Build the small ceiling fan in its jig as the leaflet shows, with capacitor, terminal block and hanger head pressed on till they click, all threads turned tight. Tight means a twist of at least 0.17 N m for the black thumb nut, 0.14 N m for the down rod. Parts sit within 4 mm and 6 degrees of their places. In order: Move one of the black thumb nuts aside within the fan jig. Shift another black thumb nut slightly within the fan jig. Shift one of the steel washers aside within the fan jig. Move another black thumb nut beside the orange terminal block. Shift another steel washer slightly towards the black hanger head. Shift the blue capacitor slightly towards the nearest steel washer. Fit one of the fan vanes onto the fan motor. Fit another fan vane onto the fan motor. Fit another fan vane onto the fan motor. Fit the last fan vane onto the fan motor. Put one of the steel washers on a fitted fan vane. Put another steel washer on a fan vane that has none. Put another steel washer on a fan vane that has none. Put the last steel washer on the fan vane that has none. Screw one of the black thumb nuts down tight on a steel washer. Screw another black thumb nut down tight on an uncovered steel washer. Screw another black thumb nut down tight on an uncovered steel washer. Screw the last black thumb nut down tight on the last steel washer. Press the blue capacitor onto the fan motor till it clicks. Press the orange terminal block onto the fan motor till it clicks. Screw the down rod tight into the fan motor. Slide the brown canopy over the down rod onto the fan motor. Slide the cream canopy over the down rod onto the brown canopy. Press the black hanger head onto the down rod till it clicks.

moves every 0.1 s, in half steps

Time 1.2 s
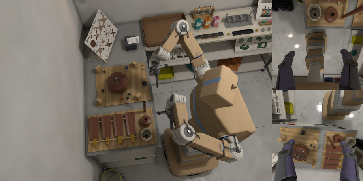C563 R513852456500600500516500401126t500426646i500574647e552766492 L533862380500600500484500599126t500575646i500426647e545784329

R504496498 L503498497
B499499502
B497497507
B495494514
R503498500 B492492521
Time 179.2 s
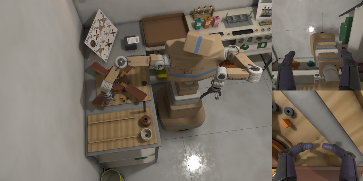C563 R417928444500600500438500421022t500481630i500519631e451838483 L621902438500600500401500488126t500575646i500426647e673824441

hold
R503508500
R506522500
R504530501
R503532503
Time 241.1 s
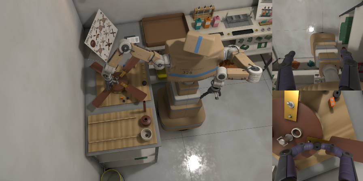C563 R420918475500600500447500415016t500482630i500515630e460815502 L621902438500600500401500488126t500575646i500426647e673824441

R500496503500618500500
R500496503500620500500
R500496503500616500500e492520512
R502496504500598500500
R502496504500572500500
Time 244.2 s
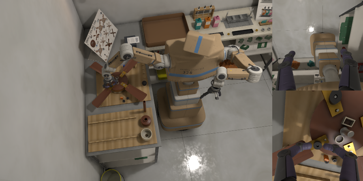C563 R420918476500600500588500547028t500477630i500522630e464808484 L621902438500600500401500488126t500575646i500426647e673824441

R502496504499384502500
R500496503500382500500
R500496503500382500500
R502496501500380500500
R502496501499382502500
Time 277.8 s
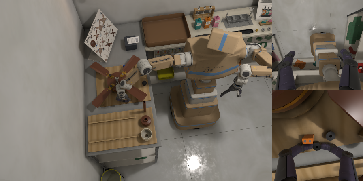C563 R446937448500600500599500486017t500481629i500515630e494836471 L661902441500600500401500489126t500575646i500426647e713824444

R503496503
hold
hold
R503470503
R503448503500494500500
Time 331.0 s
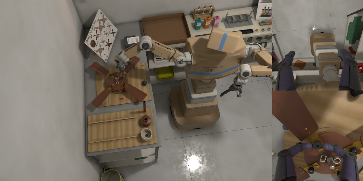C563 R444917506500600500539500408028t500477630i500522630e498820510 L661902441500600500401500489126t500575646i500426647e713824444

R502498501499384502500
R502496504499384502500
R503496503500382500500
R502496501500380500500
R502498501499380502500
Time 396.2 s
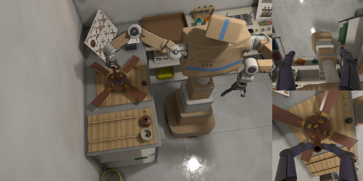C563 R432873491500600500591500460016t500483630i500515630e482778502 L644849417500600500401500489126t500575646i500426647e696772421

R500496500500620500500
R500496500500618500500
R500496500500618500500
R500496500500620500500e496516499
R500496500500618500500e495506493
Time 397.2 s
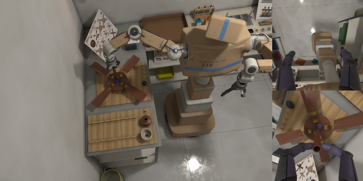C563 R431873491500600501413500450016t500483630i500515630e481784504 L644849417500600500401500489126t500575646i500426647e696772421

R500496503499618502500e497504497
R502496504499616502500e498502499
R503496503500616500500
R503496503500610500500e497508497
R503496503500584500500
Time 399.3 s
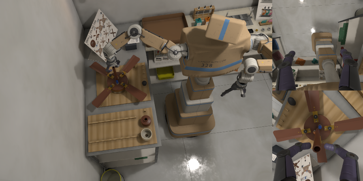C563 R432873491500600500434500425032t500476630i500524630e482777501 L644849417500600500401500489126t500575646i500426647e696772421

R503496503500382500500
R502496504500384500500
R503496503498380499500
R502496501500382500500
R502498501499384502500
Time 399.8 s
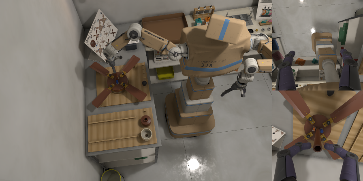C563 R431873491500600501536500407032t500476630i500524630e482771495 L644849417500600500401500489126t500575646i500426647e696772421

R503498503500382500500
R502496504500380500500
R502496504500384500500
R503498503500380500500
R503498503499380502500
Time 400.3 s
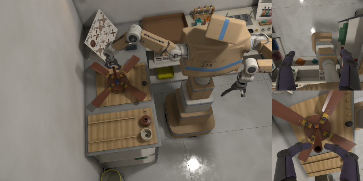C563 R432873491500600501600500491032t500476630i500524630e481768487 L644849417500600500401500489126t500575646i500426647e696772421

R503498503497382500500
R503496503500384500500
R500496503500382500500
R502498501500382500500
R502498501499382502500
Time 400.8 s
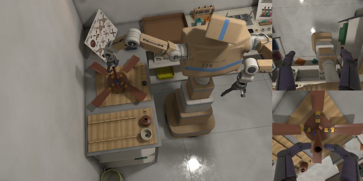C563 R431873491500600501554499584032t500476630i500524630e480768480 L644849417500600500401500489126t500575646i500426647e696772421

R503496503497382500500
R502496504498384499500
R502498504500382500500
R503498503500384500500
R503498503500388500500
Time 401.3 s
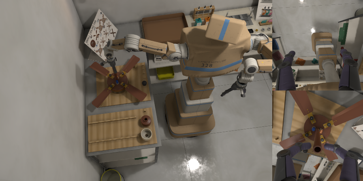C563 R431873491500600501450499587032t500476630i500524630e478771473 L644849417500600500401500489126t500575646i500426647e696772421

R503496503500412500500
R503496503497442500500
R502496501497470500500
R503498503
hold
hold
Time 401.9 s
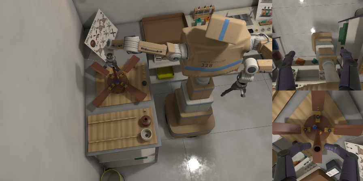C563 R432873491500600500421500562032t500476630i500524630e477773470 L644849417500600500401500489126t500575646i500426647e696772421

R502496501500504500500t500504500i500495500
R502496501500508500500
R503498503500516500500t500504500i500495500
R503498503500526500500t500503500i500495500
R503496503500548500500i500495500
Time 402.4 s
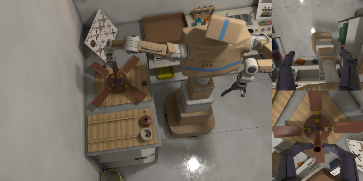C563 R432873491500600500429500571021t500481630i500519630e477772471 L644849417500600500401500489126t500575646i500426647e696772421

R502496501500572500500t500502500i500495500
R502496501500596500500t500501499i500496498
R503498503500610500500t500508495i500486492
R503498503502616501500t500514491i500478485
R503496503502616501500t500515491i500476483
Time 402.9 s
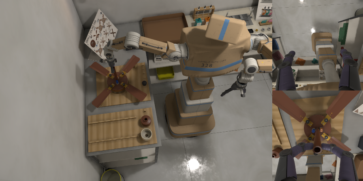C563 R431874491500600500511500599016t500483629i500515630e479769476 L644849417500600500401500489126t500575646i500426647e696772421

R503494500500616500500t500516491i500474483
R503496500500620500500
R502496501500618500500
R503496500502618501500
R502496501502618501500
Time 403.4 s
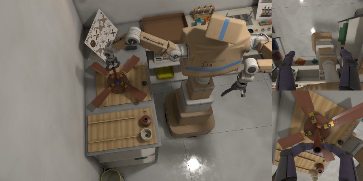C563 R432873491500600500593500537016t500483629i500515630e480767483 L644849417500600500401500489126t500575646i500426647e696772421

R500496500499620502500
R500496500499620502500
R500496500500620500500
R500496500500618500500
R500496500502618501500
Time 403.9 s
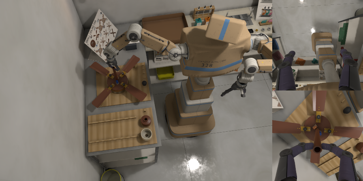C563 R432873491500600500575499434015t500483629i500515631e481769491 L644849417500600500401500489126t500575646i500426647e696772421

R499496502502620501500
R499496502500620500500
R499496502500620500500
R499496502500618500500
R499496504502618501500
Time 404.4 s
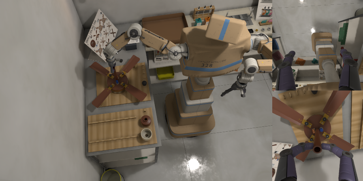C563 R432874491500600500475500403015t500483629i500515631e482774498 L644849417500600500401500489126t500575646i500426647e696772421

R499496504502618501500
R499496504500618500500
R500496503500620500500
R500496503500620500500
R502496504500620500500
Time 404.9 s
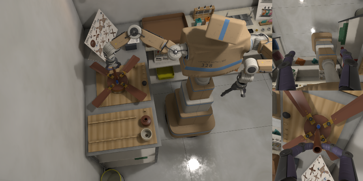C563 R432874491500600500402500478015t500483630i500515631e481781503 L644849417500600500401500489126t500575646i500426647e696772421

R502496504500620500500
R502496504500612500500
R503496503500584500500
R503496503500554500500
R503496503500526500500
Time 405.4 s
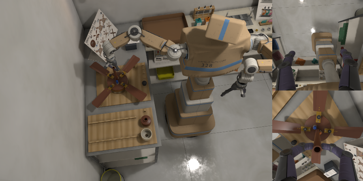C563 R431874491500600500420500560015t500483630i500515631e481787506 L644849417500600500401500489126t500575646i500426647e696772421

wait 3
Ri500474481
hold
R505496504
hold
hold
Rt500508496i500485492
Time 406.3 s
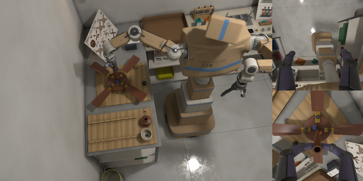C563 R431874491500600500423500564015t500483630i500515631e481787506 L644849417500600500401500489126t500575646i500426647e696772421

R505496504500496500500t500501500i500499500
R505496504500486500500t500498500i500502500
R505496504500474500500t500496500i500504500
R503498503500452500500t500491501i500508499
R502498501500428500500t500493500i500508499
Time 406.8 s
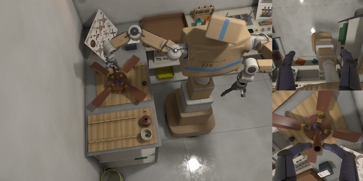C563 R432874491500600500408500540029t500476631i500521631e481786505 L644849417500600500401500489126t500575646i500426647e696772421

R503498500500406500500t500497500i500505500
R503496500500390500500i500501500
R503496503500384500500t500501500
R503496503498384499500
R502496504498384499500e500472479
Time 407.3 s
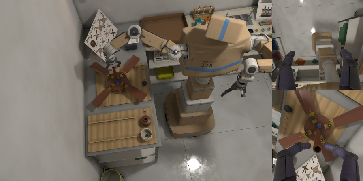C563 R432873491500600500419500442032t500475630i500524631e481780502 L644849417500600500401500489126t500575646i500426647e696772421

R502498501500380500500
R503498503499384502500
R503496503497384500500
R502496504500382500500
R503498503500382500500
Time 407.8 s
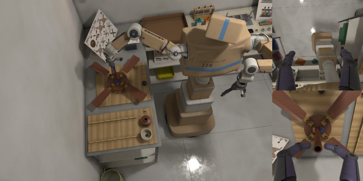C563 R432874491500600500515500401032t500475630i500524631e482773497 L644849417500600500401500489126t500575646i500426647e696772421

R503496503500380500500
R502496501499382502500
R503498503499380502500
R503496503500380500500
R503496503500382500500
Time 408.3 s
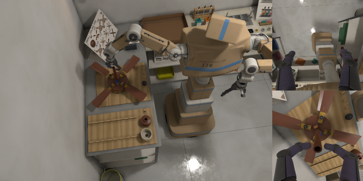C563 R432873491500600500595500469032t500475630i500524631e481769490 L644849417500600500401500489126t500575646i500426647e696772421

R502498501500384500500
R502498501500382500500
R502496504499380502500
R502496504497382500500
R503496503500382500500
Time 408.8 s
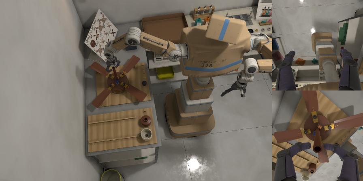C563 R432874491500600500571500570032t500475630i500524631e480767482 L644849417500600500401500489126t500575646i500426647e696772421

R502496501500382500500
R503498503500382500500
R503498503497384500500
R502496504497380500500
R502496504500382500500
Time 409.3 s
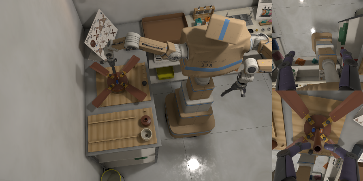C563 R432873491500600500469500595032t500475630i500524631e478769475 L644849417500600500401500489126t500575646i500426647e696772421

R503498503500388500500
R503498503500412500500
R502498501498444499500
R502496501498472499500
hold
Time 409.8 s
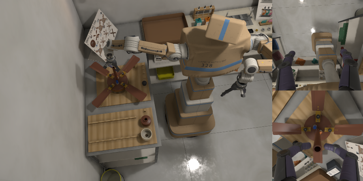C563 R432873491501600500422500562032t500475630i500524631e477772470 L644849417500600500401500489126t500575646i500426647e696772421

R503498503499498502500
R503498503
hold
R503496503500502500500t500505500i500495500
R502496501500504500500
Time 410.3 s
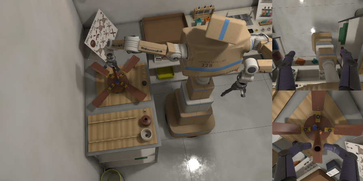C563 R432873491500600500422500562027t500478630i500522631e477772471 L644849417500600500401500489126t500575646i500426647e696772421

R502496501500508500500i500495500
R503498503500516500500t500503500i500495500
R503498503500526500500i500495500
R503496503500548500500t500503500i500495500
R503496503500572500500t500499500i500499500
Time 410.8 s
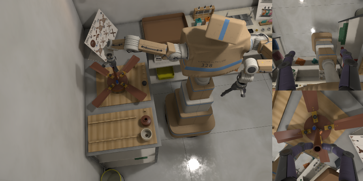C563 R432873491500600500444500583019t500481631i500517631e478771472 L644849417500600500401500489126t500575646i500426647e696772421

R503498503500594500500t500505496i500490494
R503498503500608500500t500512492i500480487
R502496501502618501500t500516489i500475482
R502496501502620501500t500515491i500476484
R502494501500618500500t500517490i500474483
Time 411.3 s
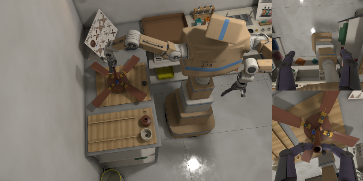C563 R432874491500600500542500591016t500483629i500515630e479768478 L644849417500600500401500489126t500575646i500426647e696772421

R502494501500618500500
R502496501502616501500
R502496501502618501500
R502496501500618500500
R500496503500618500500
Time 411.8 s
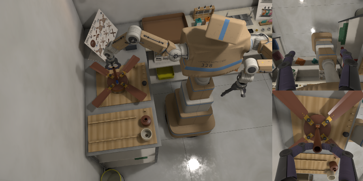C563 R432874491501600500600499504016t500483630i500515630e481768486 L644849417500600500401500489126t500575646i500426647e696772421

R500496503502618501500
R500496503502616501500
R502496501500620500500
R502496504500618500500
R502496504500616500500
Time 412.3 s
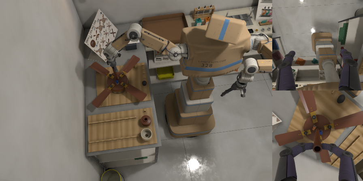C563 R432874491500600500549500413016t500483630i500516630e481770493 L644849417500600500401500489126t500575646i500426647e696772421

R502496504502616501500
R503496503502618501500
R503496503500618500500
R503496503500618500500
R503496503500618500500
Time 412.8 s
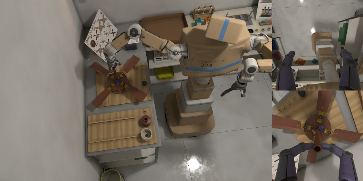C563 R432874491500600500445500417016t500483630i500515630e482776500 L644849417500600500401500489126t500575646i500426647e696772421

R503496503500618500500
R503496503500620500500
R503496503500620500500
R503496503500620500500
R503496503500618500500
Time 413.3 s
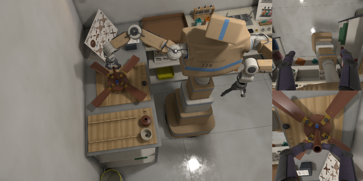C563 R431874491500600500401500512016t500483630i500515631e481783505 L644849417500600500401500489126t500575646i500426647e696772421

R504496501500610500500
R504496501500588500500
R503496503498554499500
R504496501498526499500
R504496501500508500500
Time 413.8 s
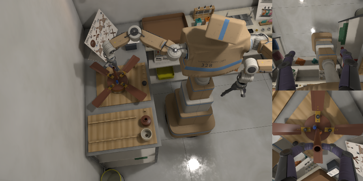C563 R432874491500600500423500564016t500483630i500516631e481788506 L644849417500600500401500489126t500575646i500426647e696772421

hold
Rt500516490i500473481
Rt500512493i500479487
R504496501500498500500t500504498i500492497
R504496501500496500500t500499500i500501500
R503496500500486500500t500497500i500503500
R502496501500474500500t500495500i500504500
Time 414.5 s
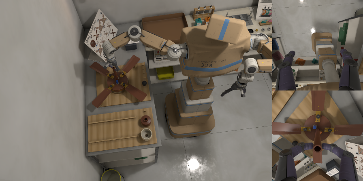C563 R432874491500600501420500560020t500481630i500518631e481787506 L644849417500600500401500489126t500575646i500426647e696772421

R503498503499452502500t500492500i500508499
R503498503497428500500t500495500
R502496504500404500500t500498500i500504500
R500496503500390500500e499470480
R502498501500384500500i500499500
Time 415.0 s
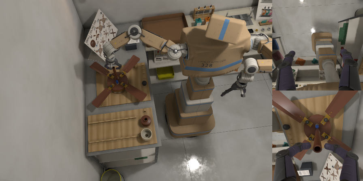C563 R431874491500600500400500493033t500475630i500525631e481782504 L644849417500600500401500489126t500575646i500426647e696772421

R503498503500382500500i500499500
R503496503500380500500
R503496503500380500500
R503496503497382500500
R503496503498384499500
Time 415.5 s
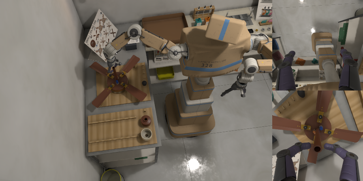C563 R432874491500600500462500408032t500475630i500524631e482775499 L644849417500600500401500489126t500575646i500426647e696772421

R500496503500382500500
R502498501499384502500
R503498503499384502500
R503496503500384500500
R503496503500382500500
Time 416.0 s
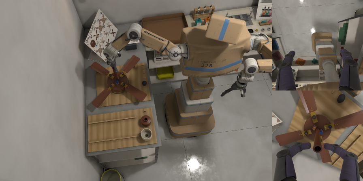C563 R432874491500600500565500424032t500475630i500524631e481770493 L644849417500600500401500489126t500575646i500426647e696772421

R502496501500384500500
R502498504499380502500
R503498503499382502500
R503496503500384500500
R502496504500382500500
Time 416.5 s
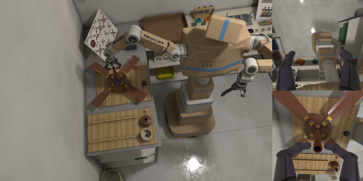C563 R432874491500600500597500523032t500475630i500524631e481768485 L644849417500600500401500489126t500575646i500426647e696772421

R500496503500382500500
R503498503500380500500
R503496503497384500500
R503496503497384500500
R502496501500380500500
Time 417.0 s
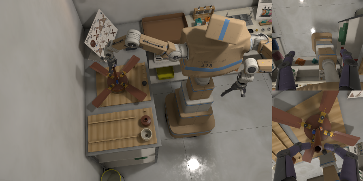C563 R432874491500600500523500597032t500475630i500524631e479768478 L644849417500600500401500489126t500575646i500426647e696772421

R502498501500382500500
R503498503498382499500
R502498504497388500500
R502498504499412502500
R503498503500442500500
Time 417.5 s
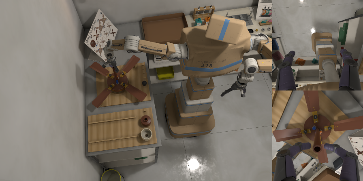C563 R431874491500600500430500571032t500475630i500524631e477772471 L644849417500600500401500489126t500575646i500426647e696772421

R503496503500472500500
hold
hold
R503498503498504499500t500505500i500495500
R503498503498508499500
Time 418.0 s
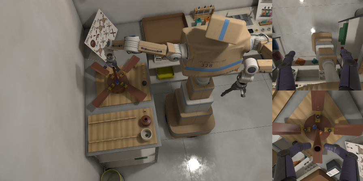C563 R432874491500600500422500563030t500476630i500523631e477773471 L644849417500600500401500489126t500575646i500426647e696772421

R502498501500516500500i500495500
R502496501502526501500t500502500i500495500
R502496501500548500500t500502500i500495500
R503496503499572502500t500503500i500495500
R503496503499594502500t500504500i500500499
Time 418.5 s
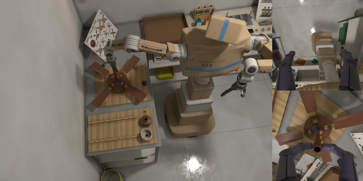C563 R431874491500600500450500587019t500481630i500517631e478771473 L644849417500600500401500489126t500575646i500426647e696772421

R503496503500610500500t500502498i500495497
R502498501500618500500t500508495i500484491
R502498501500620500500t500514491i500475484
R502496501500618500500t500515490i500475482
R502496501500618500500t500516490i500474482
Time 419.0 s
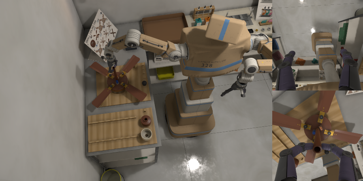C563 R432874491500600499551501586016t500483629i500515630e479768480 L644849417500600500401500489126t500575646i500426647e696772421

R502496501500618500500
R502496501500616500500
R502496501500620500500
R502496501501616498500
R502496501501618498500
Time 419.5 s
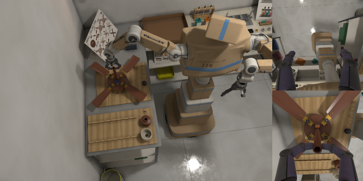C563 R432874491500600500600500492016t500483629i500515630e481768487 L644849417500600500401500489126t500575646i500426647e696772421

R502496501500616500500
R502496501502620501500
R500496503500620500500
R500496503500618500500
R500496503500618500500
